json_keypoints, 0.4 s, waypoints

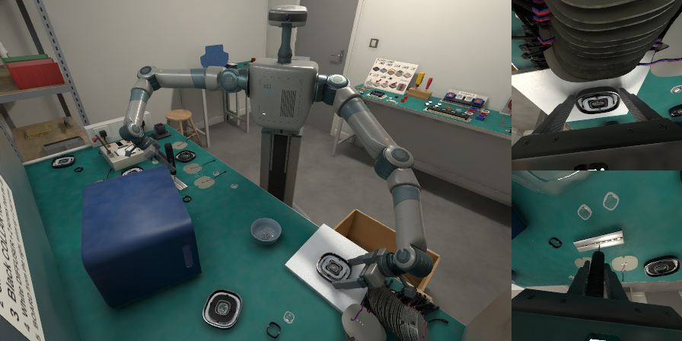R 325 -491 109, -30 47 -83, -84 -55 -1, 34. L 668 352 34, -27 -51 -82, 88 -47 0, 109. Base. Camera 1246 155 825, -80 -18 -57, -24 97 2
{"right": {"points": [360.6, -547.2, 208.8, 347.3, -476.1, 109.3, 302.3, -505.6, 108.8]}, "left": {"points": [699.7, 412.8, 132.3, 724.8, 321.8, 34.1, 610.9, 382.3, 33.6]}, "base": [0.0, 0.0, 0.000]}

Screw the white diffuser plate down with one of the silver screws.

{"right": {"points": [359.3, -547.3, 201.0, 342.2, -479.1, 101.3, 305.7, -503.6, 100.5]}, "left": {"points": [700.7, 413.1, 132.2, 720.4, 323.8, 34.1, 615.3, 380.8, 34.0]}, "base": [0.1, -0.2, -0.001]}
